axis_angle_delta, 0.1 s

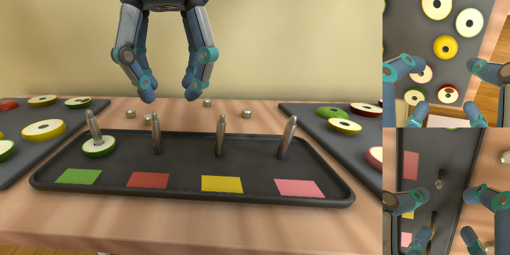R 365 16 99, -1 0 -100, 77 -64 -1, 51, tips 0 -32 123, 32 0 123, 0 32 123, -32 0 123. L 377 302 157, 0 0 -100, -63 -78 0, 60, tips 0 36 123, 37 0 123, 0 -37 123, -37 0 123. Base. Head -2 30. Camera 168 -3 154, 86 -3 -50, -3 -100 0

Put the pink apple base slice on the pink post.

right position: 0.2 -5.4 0.0; rotation: -0.37 0.39 -0.84 0.8; gripper: 5.1; thumb: 0.0 0.0 0.0; index: 0.0 0.0 0.0; middle: 0.0 0.0 0.0; ring: 0.0 0.0 0.0
left position: -0.7 -1.1 -1.8; rotation: 0.00 0.01 -1.00 5.0; gripper: 6.0; thumb: 0.0 0.0 0.0; index: 0.0 0.0 0.0; middle: 0.0 0.0 0.0; ring: 0.0 0.0 0.0
base: 0.0 0.0 0.0
head: 0.1 -0.1
